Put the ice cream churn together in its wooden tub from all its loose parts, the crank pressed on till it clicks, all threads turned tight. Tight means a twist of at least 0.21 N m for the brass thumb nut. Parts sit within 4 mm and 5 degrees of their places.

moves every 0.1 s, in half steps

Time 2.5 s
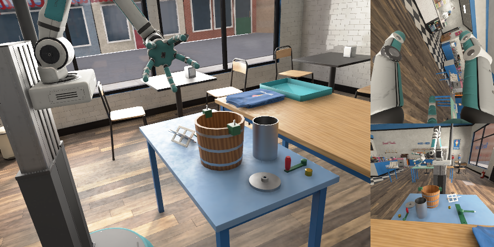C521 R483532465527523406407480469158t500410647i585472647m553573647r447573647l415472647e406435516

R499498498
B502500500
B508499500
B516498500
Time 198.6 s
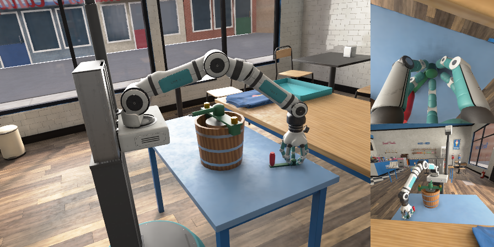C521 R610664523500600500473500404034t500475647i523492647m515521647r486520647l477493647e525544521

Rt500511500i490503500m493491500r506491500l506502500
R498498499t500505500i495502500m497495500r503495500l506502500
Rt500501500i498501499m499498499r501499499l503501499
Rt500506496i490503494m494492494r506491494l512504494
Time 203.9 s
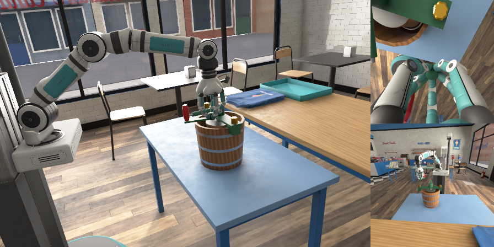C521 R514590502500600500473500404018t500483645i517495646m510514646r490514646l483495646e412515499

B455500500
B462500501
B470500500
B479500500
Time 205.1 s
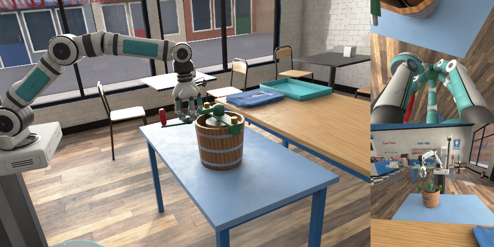C521 R494591498502600499475500403018t500483645i517494646m510514646r490514646l483495646e391513495

R485504523497494468500
R481506528497492460500
R478508531499490454500
R478510531500488452500i477508485r516481484l525503484
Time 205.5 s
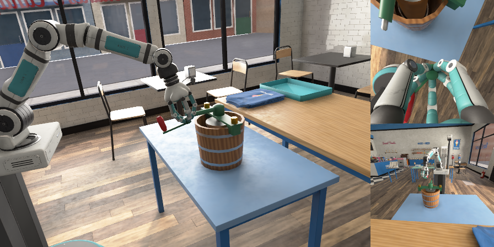C521 R491593504531595498481504402018t500483645i517494646m510514646r490514646l483495646e375500497

R478512531500488450500
R478512531503488449500
R478512531507486450500
R480512532509486450500
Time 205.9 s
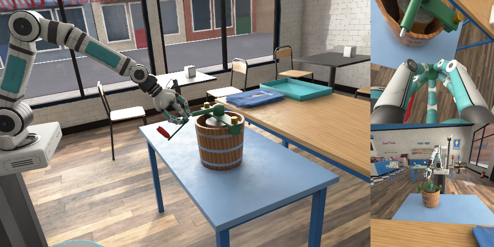C521 R487595511564577505494511401018t500483645i517495646m510514646r489514646l483494646e362492497

R481514530510486451500
R482514532512486452500
R481512534516486453500
R481514534518484453500
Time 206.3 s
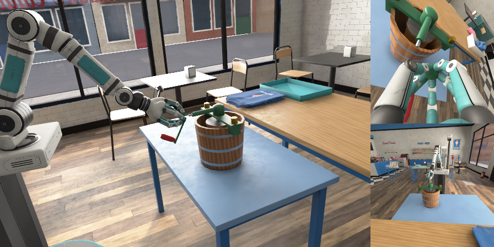C521 R484598519586548518510520402018t500483645i517495646m510514646r489514646l483494646e362492498

R481514534521484452500
R484512533522484454500
R489510530523486459500
R498510527521488465500
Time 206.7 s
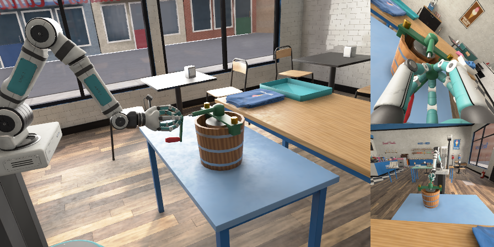C521 R481600527593514533528529408018t500483645i517495646m510514646r489514646l484494646e376501500

R516504522513492479500
R528500517505498491500i476506484m487483487r517482483l525504483
R520496510
R506496502
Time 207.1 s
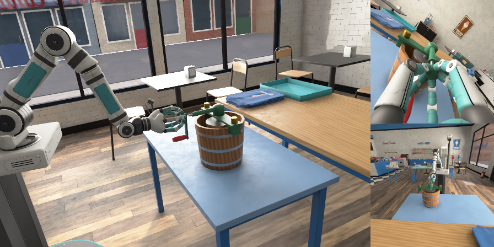C521 R485601531593503537534530411018t500483645i517494646m510514646r490514645l484494646e384507501

hold
hold
hold
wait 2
R499498496
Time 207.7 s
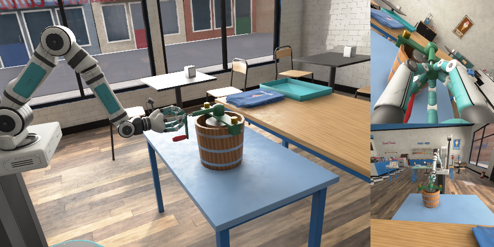C521 R486601531593503537534530411018t500483645i517494646m510514646r490514645l484494646e384507501

hold
hold
hold
R502498501501498498500
R506498502
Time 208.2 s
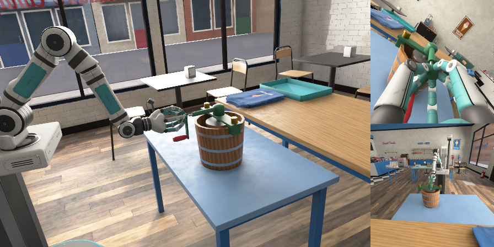C521 R486601531593502537535530411018t500483645i517494646m510514646r490514645l484494646e384507501

R506500502
R503500503500498500500
R507500504
R511498503
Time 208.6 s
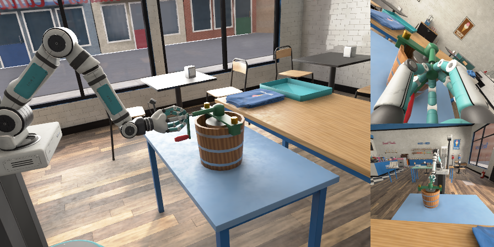C521 R488602532592502538536530412018t500483645i517494646m510514646r490514645l484494646e385508501

R513498506
R513498506
R513498504
R515496505
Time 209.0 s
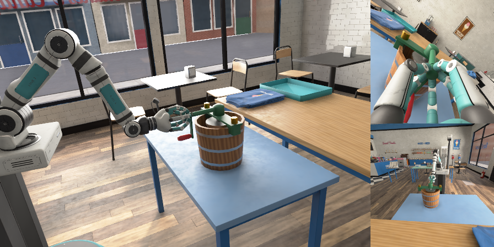C521 R491601533592502538536530412018t500483645i517494646m510514646r490514645l484494646e386510502

R515498505
R511498503
R510498501i476508485m487484488r517483485l525504484
hold
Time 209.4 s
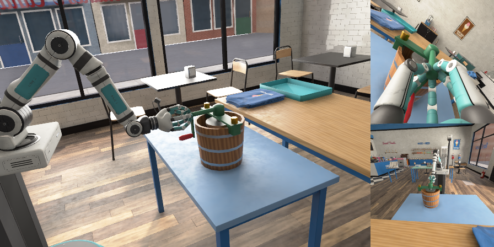C521 R493601534592502538536530412018t500483645i517494646m510513646r490514645l484494646e387510502

hold
R504498499
R501498498
R497498497
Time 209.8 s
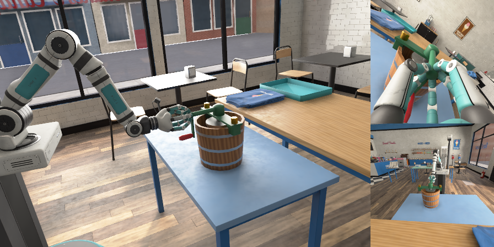C521 R492601534592502538536530412018t500483645i517494646m510514646r490514645l484494646e387510502

R495498496
R495498496
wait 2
R497498497t500508496i487504493m493492495r509491493l513502493
R499498498t500499500i499500500m500499500r500499500l501500500
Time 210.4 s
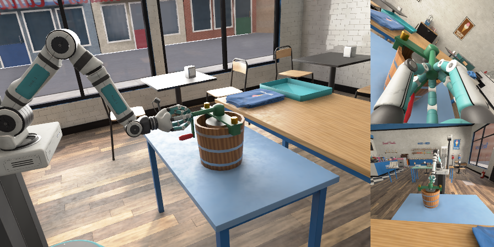C521 R492601534592502538536530412019t500482646i517494646m510514646r490514646l483494646e387510502

Ri501500500m500501500r500501500l499500500
Rm500501500
Rt500500499i500500499m500501499r500501499l500500499
Rt500499499i501500499m501501499l500500499
Rt500495499i504499499m503504499r498504499l496498499
Rt500490500i509497500m506508500r494508500l490496500
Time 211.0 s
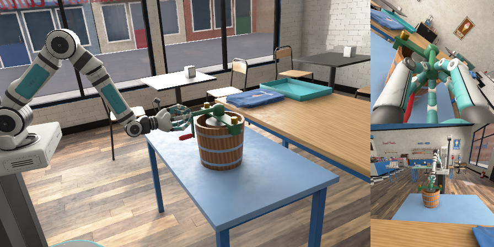C521 R492602534592502538536530412025t500479645i520493646m512516646r488516645l481494646e387510502

Rt500491501i510497501m506508501r494508501
R499498498501500498500i507498501m504506501l493498501
Rt500498501i503499501
R484498491
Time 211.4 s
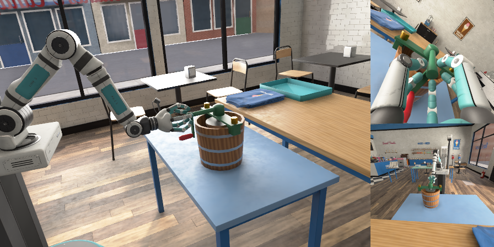C521 R492602534592502538536530412043t500470646i529491646m517524646r483524646l472491646e387510502

R465496485t500499500i501500500m501501500r499501500l499500500
R452488479496500505500t500495500i504499500m503504500r497504500l495499500
R450476479493500515500t500492500i507498500m505507500r495507500l492498500
R460462482491500524500t500489500i510497500m506509500r494509500l490497500
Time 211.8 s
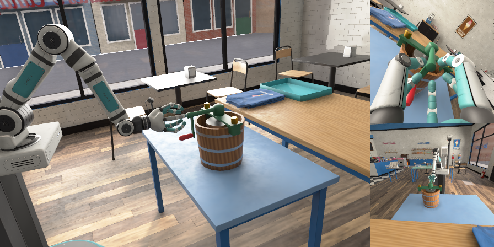C521 R484599530592507538534530411051t500466646i532490647m520527646r480527646l468490646e380504500

R472456488488500532500i508497500m505507500l492497500
R479452492488498534500r497504500
R479452492486498533500
R482454490486500533500
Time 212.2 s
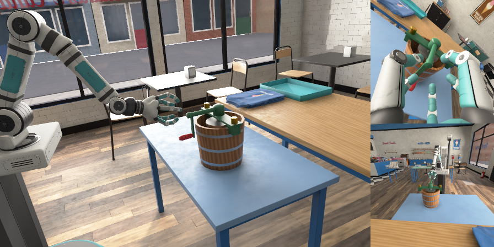C521 R478590528587532537528529408067t500458646i539487647m524534646r476534646l461487646e360491497

R483456493488500532500
R485464493491500524500
R490474493493500517500
R495484494495500511500
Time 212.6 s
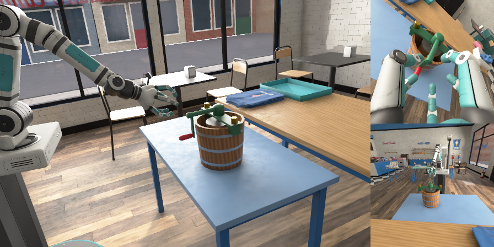C521 R475583527579551534523526406067t500458646i540487647m525534646r476534646l460487646e348487496

hold
hold
hold
hold
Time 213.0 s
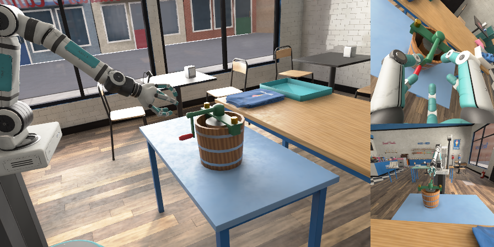C521 R475583526578553533522526406067t500458646i540487647m525534646r476534646l460487646e347486496

hold
hold
hold
hold
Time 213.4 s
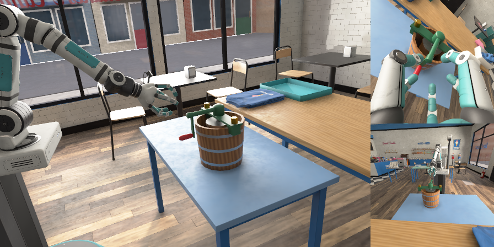C521 R475583526578553533522526406067t500458646i540487647m525534646r476534646l460487646e347486496

hold
hold
hold
hold
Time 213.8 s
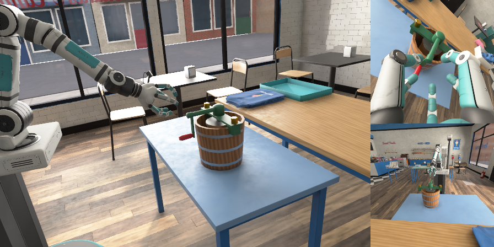C521 R475583526578553533522526406067t500458646i540487647m525534646r476534646l460487646e347486496

done
